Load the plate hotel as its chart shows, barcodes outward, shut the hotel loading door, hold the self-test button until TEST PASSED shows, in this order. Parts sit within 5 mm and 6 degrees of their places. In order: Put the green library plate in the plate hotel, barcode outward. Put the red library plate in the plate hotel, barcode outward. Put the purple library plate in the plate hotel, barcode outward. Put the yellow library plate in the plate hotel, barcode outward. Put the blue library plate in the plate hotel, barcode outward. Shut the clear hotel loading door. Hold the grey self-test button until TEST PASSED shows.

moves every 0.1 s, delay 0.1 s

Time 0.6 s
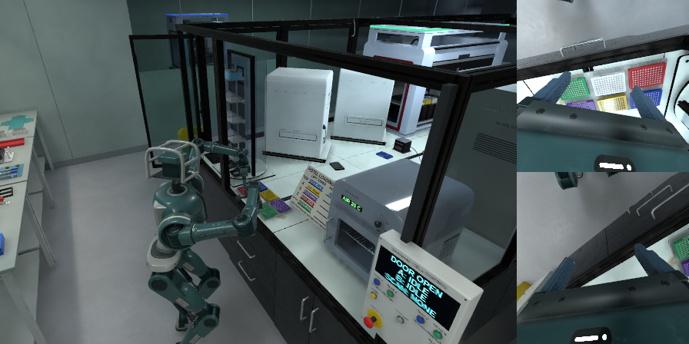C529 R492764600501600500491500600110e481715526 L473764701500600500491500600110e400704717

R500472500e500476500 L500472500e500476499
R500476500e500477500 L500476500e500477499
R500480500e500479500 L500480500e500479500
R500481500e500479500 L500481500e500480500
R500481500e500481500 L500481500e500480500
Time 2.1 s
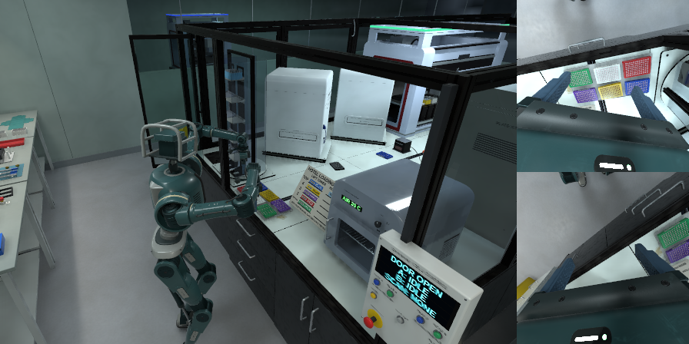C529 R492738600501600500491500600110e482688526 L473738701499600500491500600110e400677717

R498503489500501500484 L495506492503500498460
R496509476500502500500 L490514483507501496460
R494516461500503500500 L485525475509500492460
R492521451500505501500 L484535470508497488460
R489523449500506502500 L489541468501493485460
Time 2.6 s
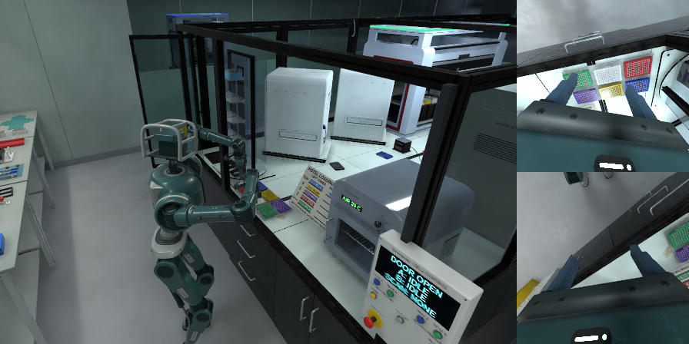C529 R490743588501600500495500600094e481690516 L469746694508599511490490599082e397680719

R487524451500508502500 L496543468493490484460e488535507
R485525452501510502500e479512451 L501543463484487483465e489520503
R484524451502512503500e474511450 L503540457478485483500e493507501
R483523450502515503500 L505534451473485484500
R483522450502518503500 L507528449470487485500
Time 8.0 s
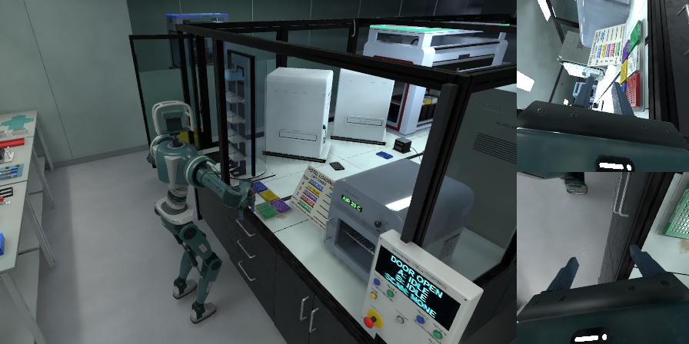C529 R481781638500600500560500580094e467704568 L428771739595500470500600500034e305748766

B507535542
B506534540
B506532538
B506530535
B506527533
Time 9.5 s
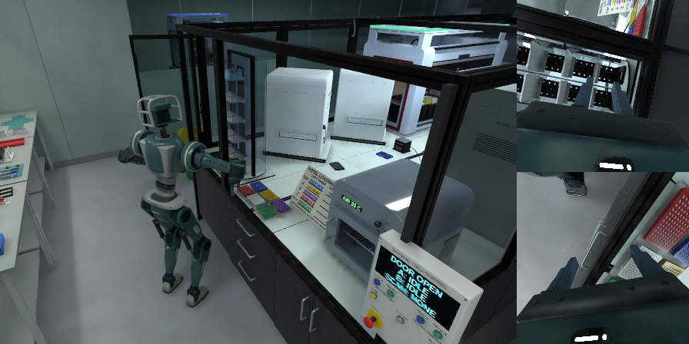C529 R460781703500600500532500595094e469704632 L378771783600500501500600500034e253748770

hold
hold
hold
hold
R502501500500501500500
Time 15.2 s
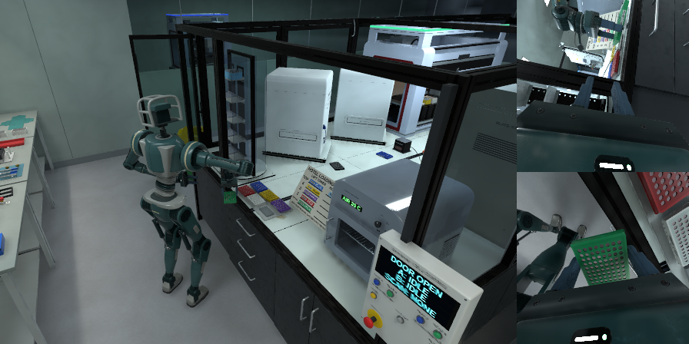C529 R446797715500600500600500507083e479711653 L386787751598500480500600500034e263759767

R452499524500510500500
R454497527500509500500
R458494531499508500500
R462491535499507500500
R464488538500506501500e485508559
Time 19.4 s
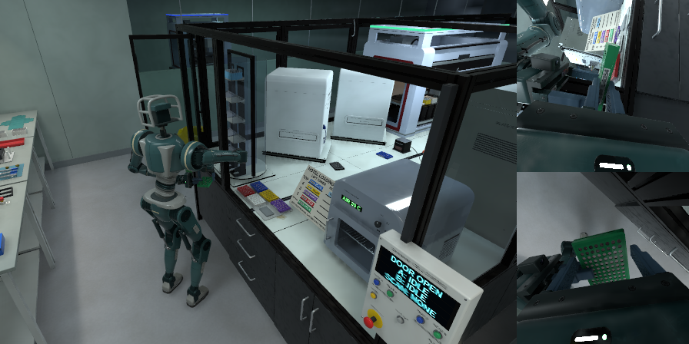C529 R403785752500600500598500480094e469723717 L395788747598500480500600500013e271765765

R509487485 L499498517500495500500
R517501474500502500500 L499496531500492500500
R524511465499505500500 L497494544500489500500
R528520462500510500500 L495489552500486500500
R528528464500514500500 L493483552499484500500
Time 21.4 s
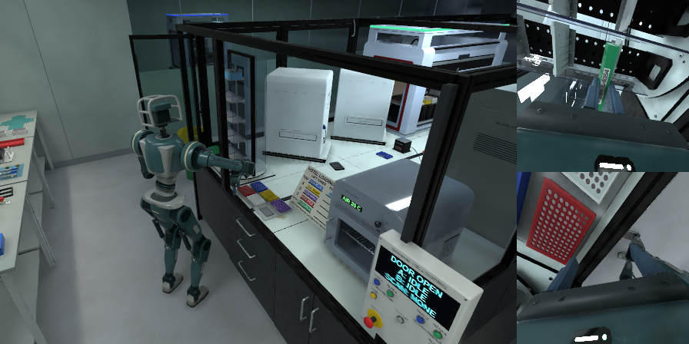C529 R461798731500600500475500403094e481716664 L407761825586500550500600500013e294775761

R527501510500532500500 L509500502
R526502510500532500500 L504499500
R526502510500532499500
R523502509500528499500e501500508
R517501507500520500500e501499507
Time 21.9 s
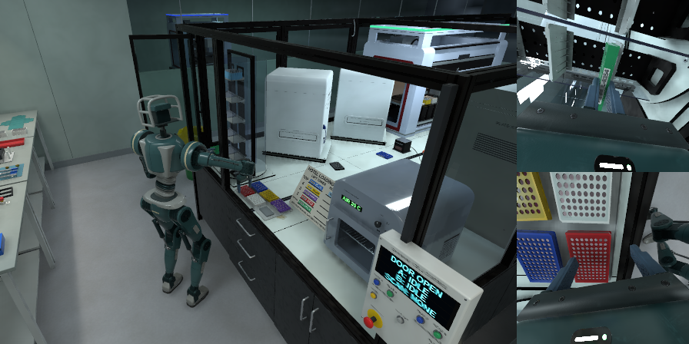C529 R475798736500600500425500434094e481717666 L411761826586500550500600500013e299775763

R510500505500513500500e501498505
R505500502500507500500e500501501
R502500501e500501500
hold
hold
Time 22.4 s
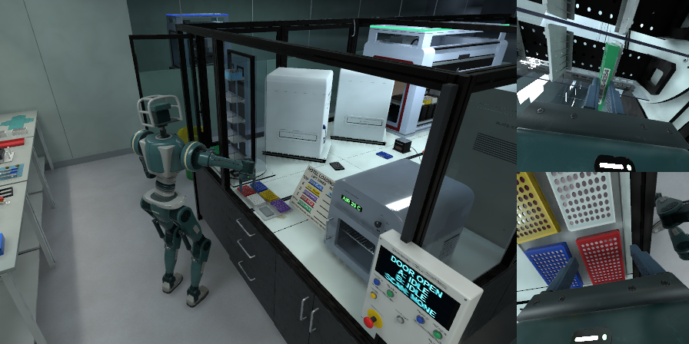C529 R479799738500600500415500448094e481717668 L411761826586500550500600500013e299775763

hold
R501503501500501500500 L510501506500501500500
R501507503 L521502512500502501500
R501509504500501500500 L529503517500502501500
R501509504500501500500 L531505518499501502500
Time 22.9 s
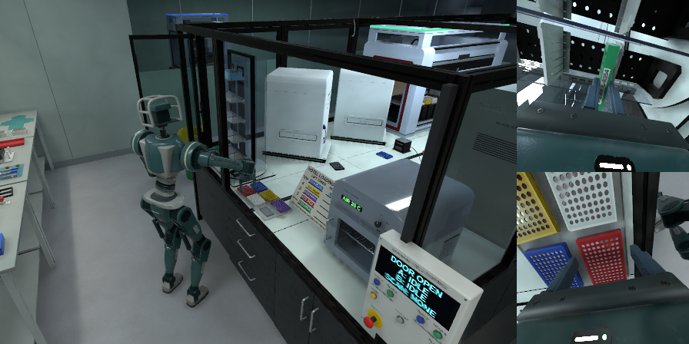C529 R479800738500600500414500449094e481717669 L416761829587501549499600500013e302774767

R500508502 L523506513499500502500
R500508500 L511506505499500502500
R500509500 L503505501
R500509500 L501503500
R500508500
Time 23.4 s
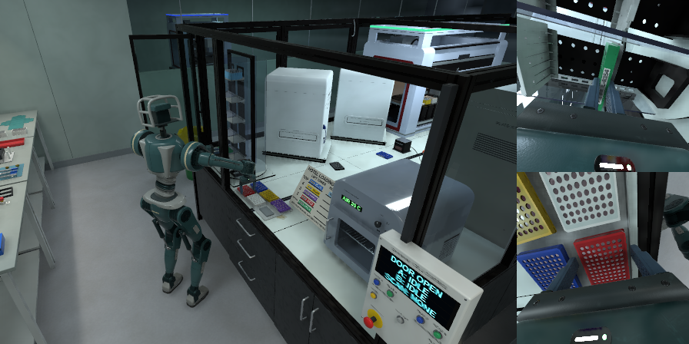C529 R479805739500600500414500450094e481719671 L424764834587504548497600498013e311771772

R500506500
hold
hold
hold
R500500500500501500479 L500500500499500500521
hold
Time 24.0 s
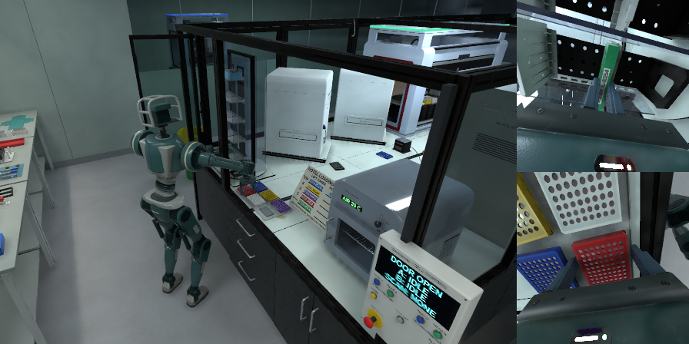C529 R479807739500600500414500449094e481720671 L424764834587504548497600498013e311771772

R500500500500500500500 L500500500500500500500
hold
hold
hold
R500496500 L495500497501499499500
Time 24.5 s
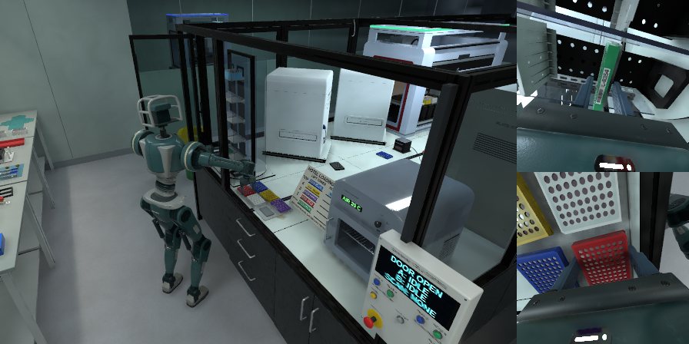C529 R479807739500600500413500450083e481720671 L424764834587504548497600498034e311771772

R500488500 L486500493501498498500
R499480499500499500500 L484506492501498497500
R497476498500497500500 L490516496
R494480497500492500500 L501518501
R489489495500486500500 L510510505
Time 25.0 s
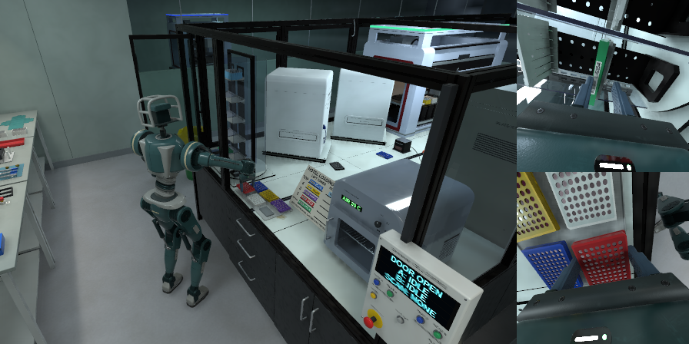C529 R478798739500600500415500447083e481718669 L419769831586501550500600499034e308774766

R485497492500482500500 L514502507
R484499491500481500500 L514499508
R483500492500480500500 L511500506
R483500492500480500500 L506500504
R483500491500481500500
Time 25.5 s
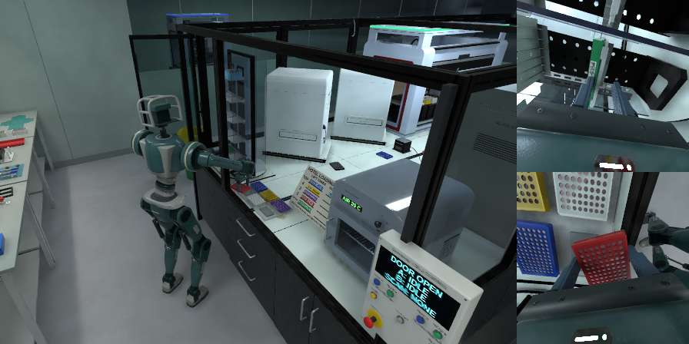C529 R470797735500600500438500422083e481716665 L426770835586501550500600499034e314773769

R483500491500481501500 L501500500
R484500492500481501500 L495500497
R484499493500481500500e500497498 L486499492
R483499493500480500500e500497500 L474499484500501500500
R482499494500480500500e500499501 L464500477
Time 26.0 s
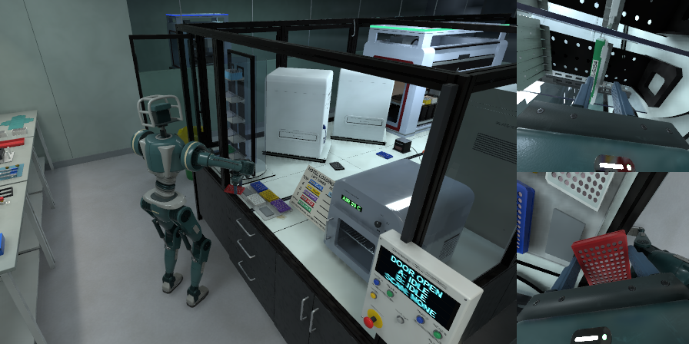C529 R461797730500600500470500405083e481715663 L422770832586501550500600499034e312773767

R482500494500481500500e500501500 L461501469500503500500
R481500494500481500500e500501502 L464503462500507500500
R482500495500481500500 L470504457501511500500
R482500496500481500500 L473505454501513499500
R481500496500481501500 L475506451500514499500
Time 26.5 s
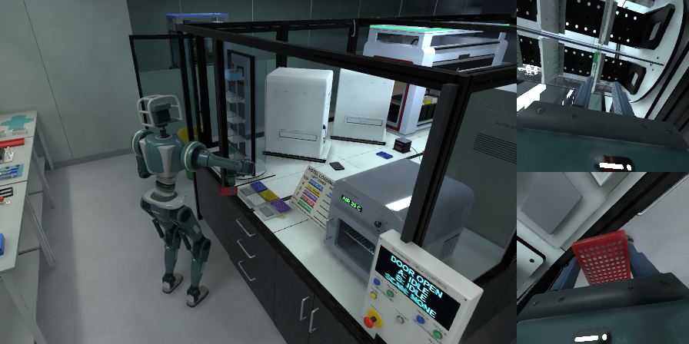C529 R452797728500600500506500400083e481715663 L404771813592501540499600500034e287774761

R480500496500480501500 L475506449500514500500
R480500497500480500500 L475506449500515500500
R480501498500481500500 L475506450500515499500
R480501498500481500500 L475507450500515499500
R480500498500481500500 L475507450500514500500e473477504
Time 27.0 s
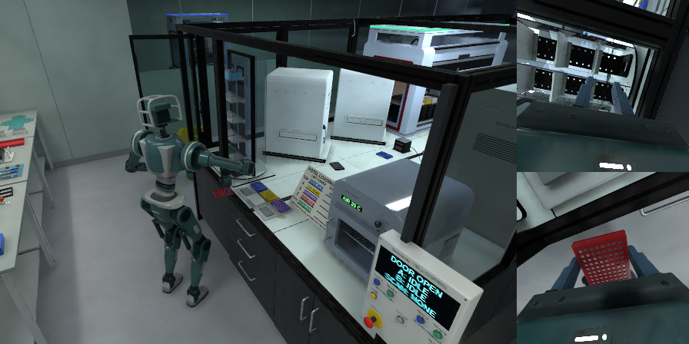C529 R441797726500600500541500409083e481717667 L390774786599500515500600500034e265763763

R480500499500481500500 L477508450500514500500e479481503
R480500499500480500500 L482511450500514500500e486486504
R479500500500480501500 L492517453500514500500e498495505
R479499500500481501500 L502523454500513500500e510505504
R478498505500481500500 L508523460501511499500e515511503
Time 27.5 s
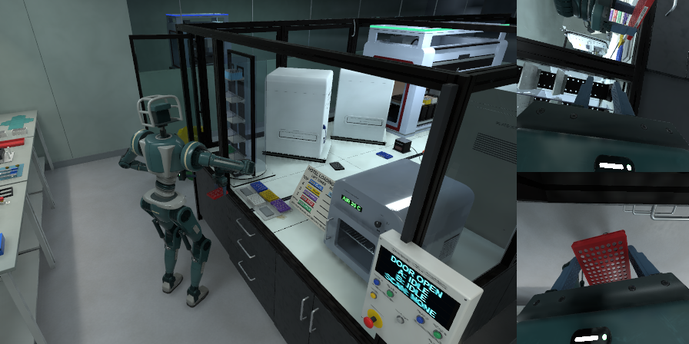C529 R430797726500600500571500430083e481721674 L382780760599500490500600500034e256755764

R476496513500481500500 L508518471501508500500e514511503
R473493522500481500500e495505543 L505512483500505500500e509507502
R471489530500482500500e491503551 L503507491e505503502
R469487537500482500500e486502556 L501503496e503501501
R467486541501482501500e481501557 Le501500501
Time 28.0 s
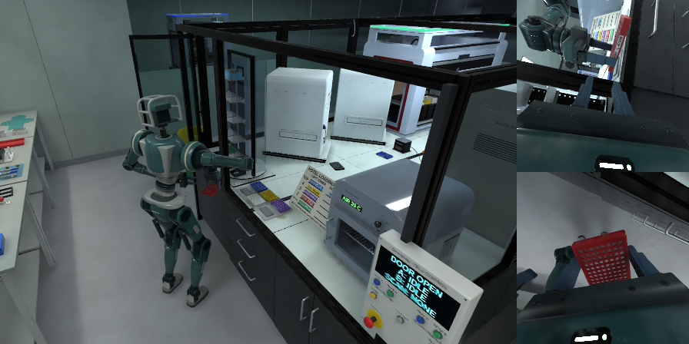C529 R416793736500600500591500459083e478724693 L385788749598499480501600500034e262760765

R471487537501485501500
R478490528500489500500
R487493517500493500500
R493497509
R497499504501499500500
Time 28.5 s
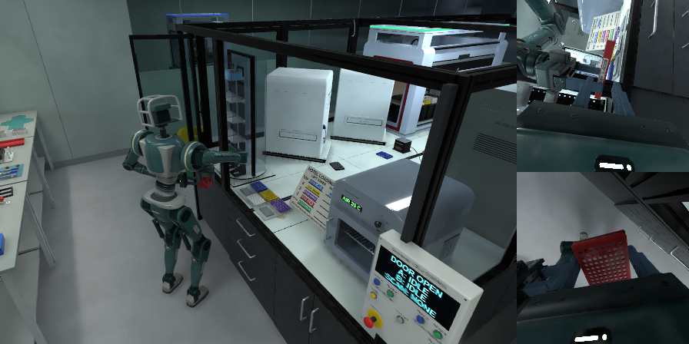C529 R404788751500600500598500479083e469724715 L385788749598500480500600500034e262760765

hold
hold
hold
L510499498
L519499496500499500500
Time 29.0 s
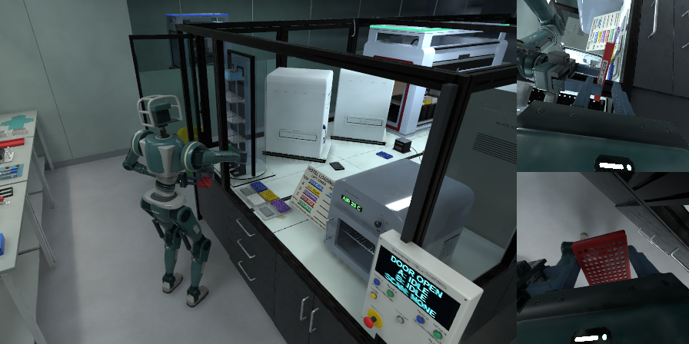C529 R403788752500600500598500480083e469724716 L385788749598500480500600500034e262760765

L522499495
L520500496
L515500497
L509500498
L504500499
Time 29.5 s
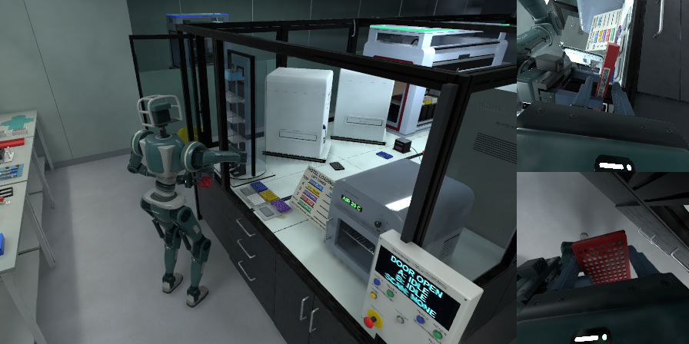C529 R403788752500600500598500480083e469724716 L395787747598500481500600500034e270766764

hold
hold
L500500500500500500473
hold
hold
hold
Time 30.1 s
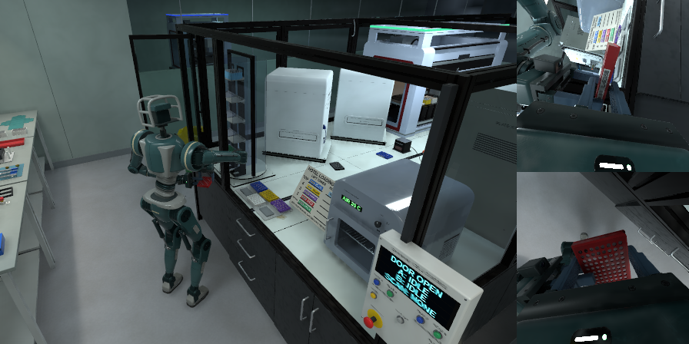C529 R403788752500600500598500480083e469724716 L396787746598500481500600500022e271766764

hold
hold
hold
hold
R500500500500499501514
R500500500500499501511
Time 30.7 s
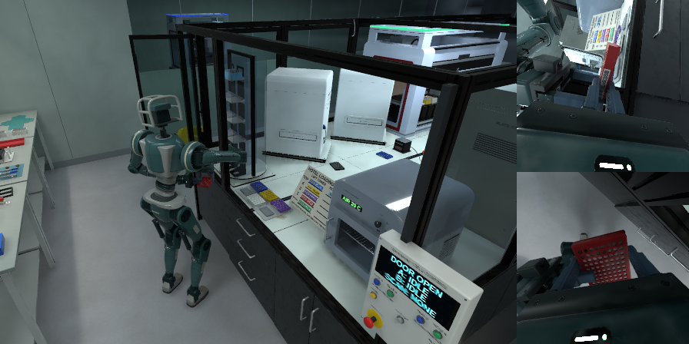C529 R404788752501600500598499479083e469724717 L396787746598500481500600500013e271766764

hold
hold
R500492500
R500477500
R503474495 L499499509500498500500
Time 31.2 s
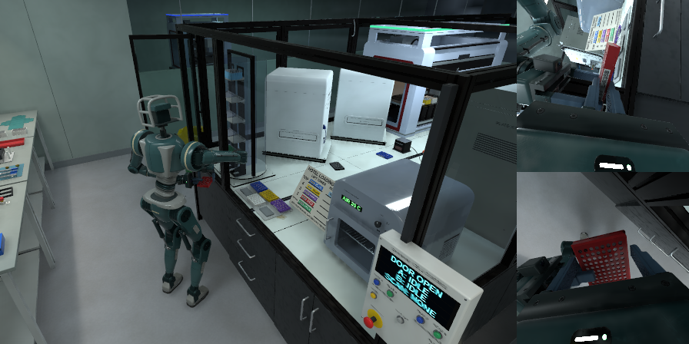C529 R404787752500600500598500480094e469723716 L396787746598500481500600500013e271766764

R509486485 L499498523500495500500
R516501474 L498494537500491500500
R523510466499499500500 L497487546500488500500
R527518463499498500500 L495477547500487500500
R528525465500496500500e515501451 L493466544500487500500
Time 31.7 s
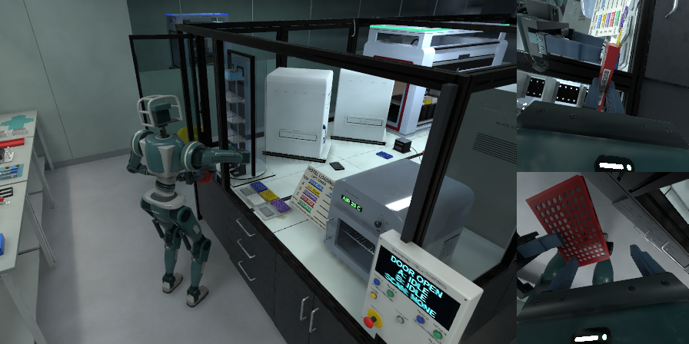C529 R410782742500600500598500481094e475720706 L395784761600500493500600500013e268765764

R530528469500495500500e511499451 L492459541500487500500
R532525473500494500500e509496450 L492457539500487500500
R538519476500494500500 L492455539500487500500
R542512480500493500500 L492456538500487500500
R547507485500493500500 L492457538500488499500e504502500
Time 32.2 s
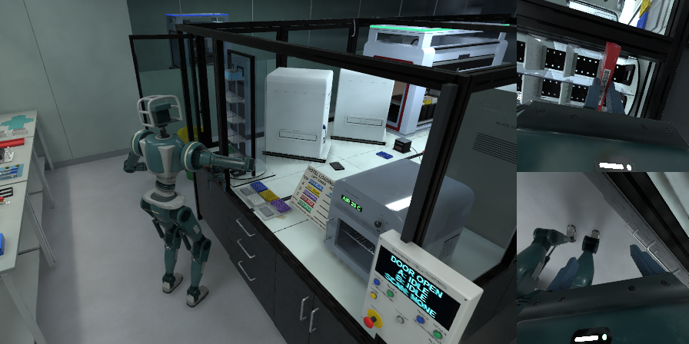C529 R427795726500600500600500490094e481718678 L391763783599501516499600500013e263763761

R551503488500492499500 L492456540500487499500e507501505
R552501489500492499500 L492456540500487500500e510502509
R553500489500491500500 L491456539500487500500e514503512
R552500490500491500500 L494458537500488499500e518503517
R553500490500491500500 L497459537500489499500e523501521
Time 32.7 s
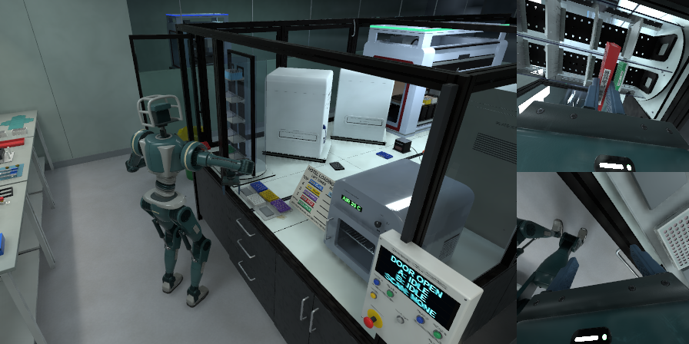C529 R454796718500600500600500505094e479710655 L386740804592501538499600500013e267764765

R553501490500492500500 L509466534500491500500e532501525
R553501490500491499500 L525475529500494500500e544502527
R553501490500491499500 L539485523
R553501489500491500500 L545492519
R552501489500491500500 L542496514
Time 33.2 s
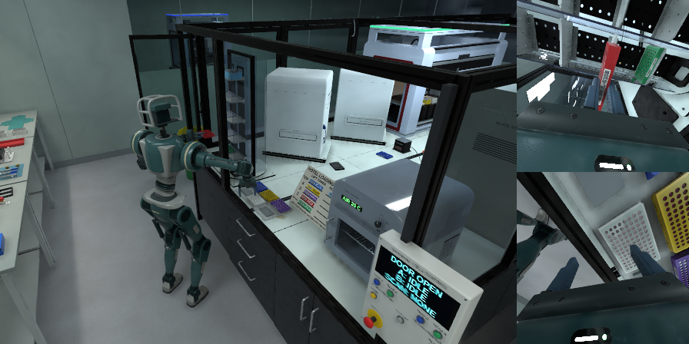C529 R483797713500600500598500521094e477707646 L395724821586500550500600500013e286764778

R552501489501491499500 L533499509
R553501489501491499500 L521500505
R552502489500491500500 L511501502
R553502490500491500500
R552502490500491499500 L501501501
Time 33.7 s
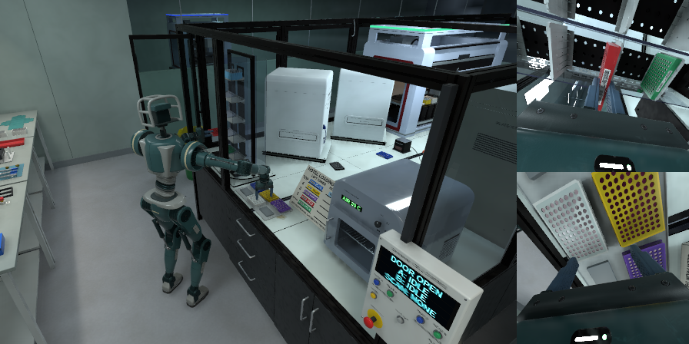C529 R511797707499600500593500536094e478708649 L410723826586500550500600500013e302764782

R546501490500492499500
R534501493500494499500 L500500500
R522501496500496499500
R511500498
hold
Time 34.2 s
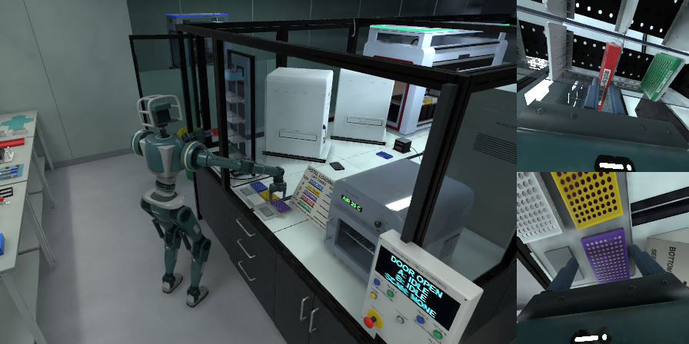C529 R532798702500600501588500547094e480711658 L410723826586500550500600500013e302764782

R501500500
hold
hold
hold
R500503499 L511500505500501500500
R500507499 L522501512500501501500
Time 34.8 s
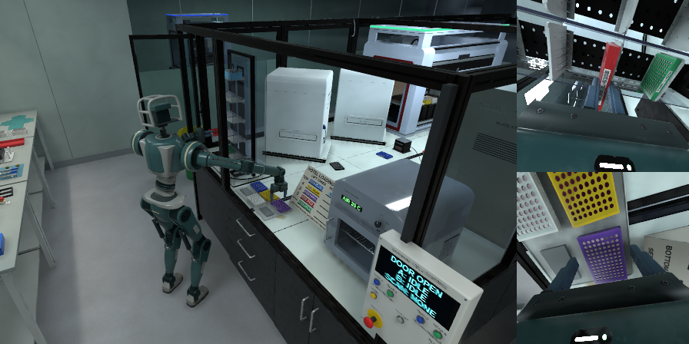C529 R533798702500600500588500548094e480711659 L410723826586500550500600500013e302764782

R501510500 L531503516500501502500e524489513
R500510500e501500507 L532504517499501502500e525488512
R500508499e501500506 L523505513499500502500e518491507
R500507500 L510506506499500502500
R499510499 L503505502
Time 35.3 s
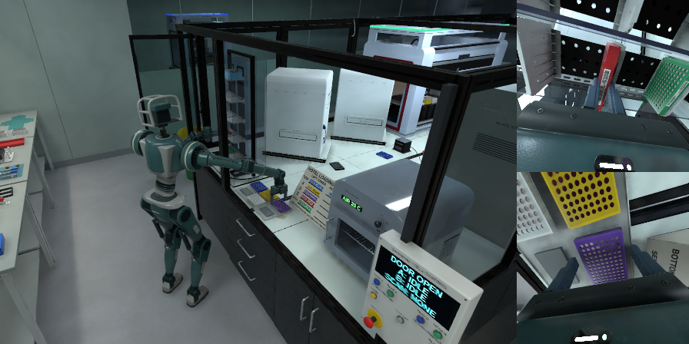C529 R533803702500600500588500548094e481712661 L424725834587503549497600499013e313759787

R500510500 L501503501
R500508500 L500502500
R500505501
hold
R500501500
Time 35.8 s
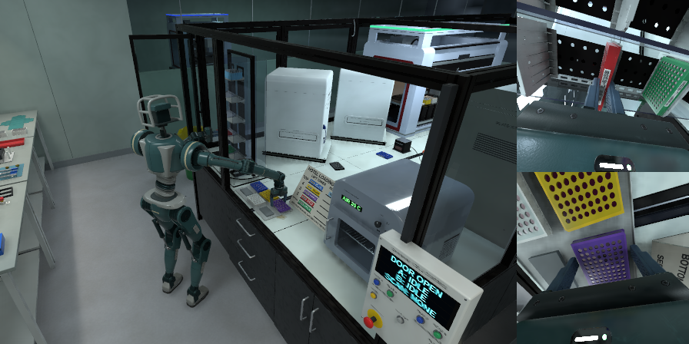C529 R533807702500600500588500548094e481714663 L424726834587504549497600498013e314759786

hold
hold
hold
R500500500500500500479 L500500501500500500521
hold
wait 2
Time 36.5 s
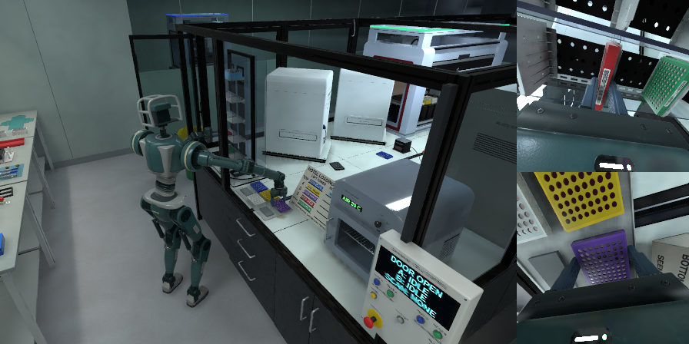C529 R533807702500600500588500548083e481714663 L424726834587504549497600498024e314759787

hold
hold
R500498500 L498500499
R500490500 L490500494501499498500
R499482500 L482503490502499497500
R492477502500501500500 L486511492501499498500
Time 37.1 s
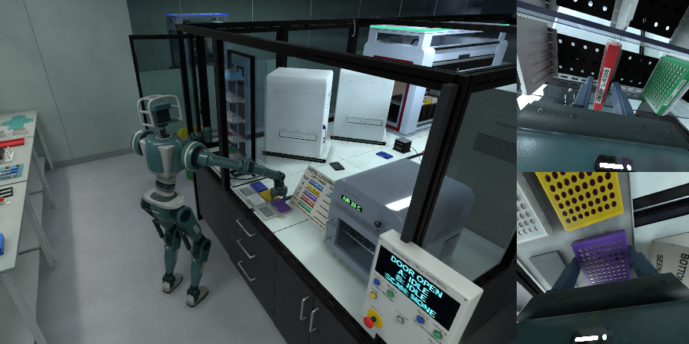C529 R533805702500600500588500548082e481713662 L423726833587503549498600498034e313760785

R482477503499503500500 L496518498
R466485507499505500500 L507514504
R452494510500507501500 L512506507
R445499512500508501500 L514501508
R444500512500509501500 L514500508
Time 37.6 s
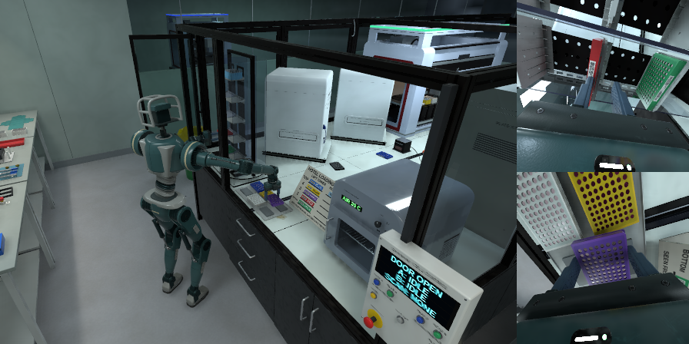C529 R519796705501600500591500542082e478708651 L422732833586501550499600499034e311764781

R444500512500509500500 L510500506
R443500511500509501500 L505499502
R443500511500509501500 L501500500
R444500511500509501500 L499500499
R444500512500509500500 L490500495
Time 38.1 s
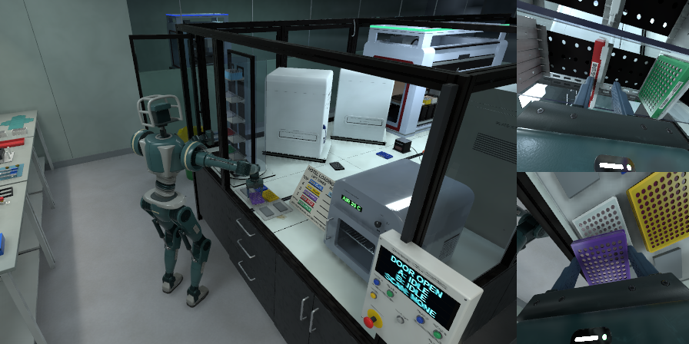C529 R489796711500600500596500526082e476707646 L426732835587501550500600499034e315763782

R444500511500509500500 L479500489e479506497
R444500511500509501500 L468501481500501500500e467509493
R444500511500509501500e508505523 L462504473500502500500e459510488
R444500511500509501500 L465512468500505499500e456509485
R445500512500509500500 L471520464500508499500e454506484
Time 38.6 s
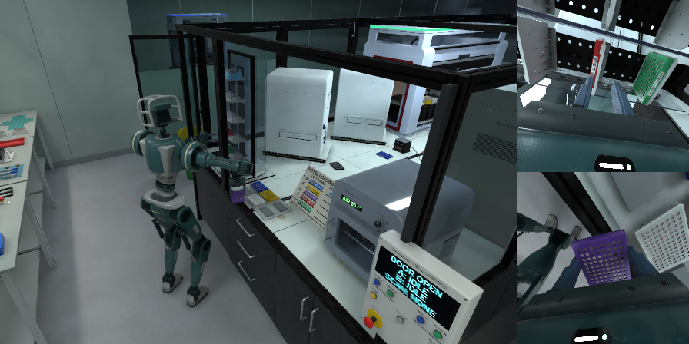C529 R459797717500600500599500510082e479710652 L414733827587501549499600499034e303766779

R444501512499509500500 L475526460500510500500e454502483
R446500513499509500500 L479529459500511500500e456497484
R450497517500508501500 L480531458500512500500e457493486
R453495523500507501500 L480532458500512500500e459490487
R458492530500507500500 L480532458500512499500e462487489
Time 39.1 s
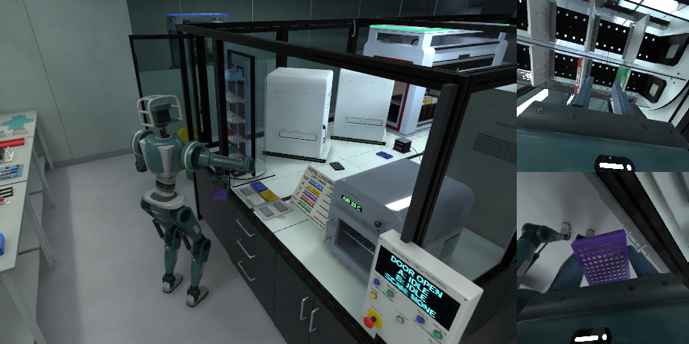C529 R430796725500600500600500494082e482717676 L400746806594501533499600500034e279767770

R461490535500506500500 L480531458500512499500
R464487540500506500500 L479531457500512500500
R467486541500505500500 L479531458500512500500
R473488535500504500500 L479532458500513500500
R481491526501503500500 L480532458500512500500
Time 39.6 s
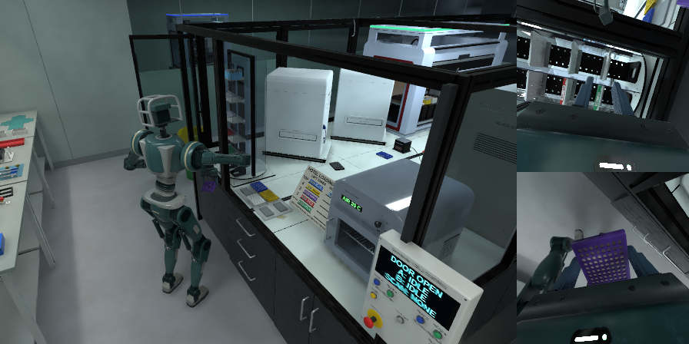C529 R409790744500600500599500483082e474724708 L389763783599500512500600500034e261759765

R489495516501502501500 L484532456500512500500
R495498507 L490531457500512500500
L499531457501512500500
L507529458501511500500
L509523466500509500500
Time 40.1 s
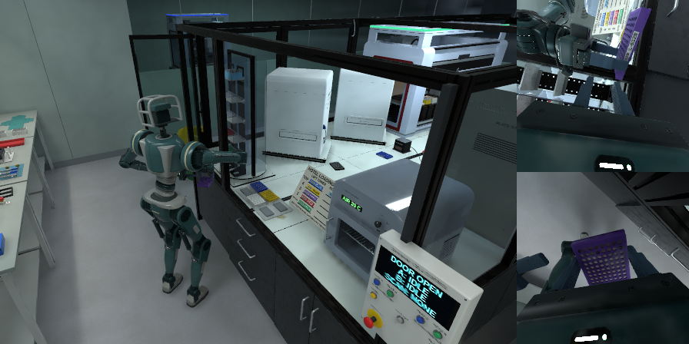C529 R403788752499600500598501480082e469724716 L383780760600500490500600500034e257756765

L507516477500506501500
L504509487500504501500
L502504494
L501501498
hold
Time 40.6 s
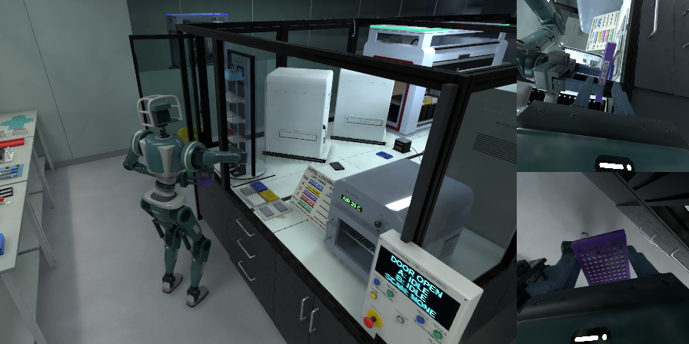C529 R404788752499600500598501480082e469724716 L386787749598500480500600500034e263760766

hold
hold
L508501499500499500500
L516501497
L520501496500499500500
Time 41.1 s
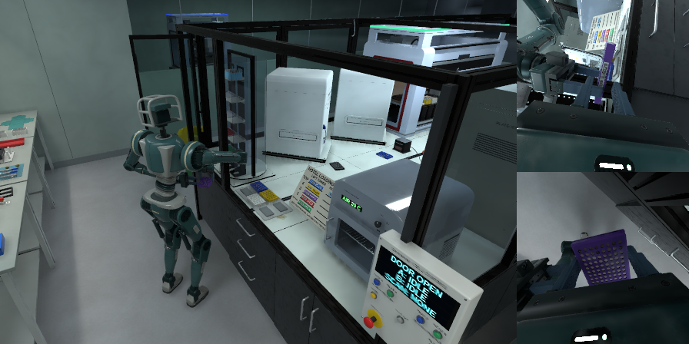C529 R404788752499600500598501480082e469724716 L388788748598500481500600500034e264761765

L519501496
L514500497
L509499499
L504500500
hold
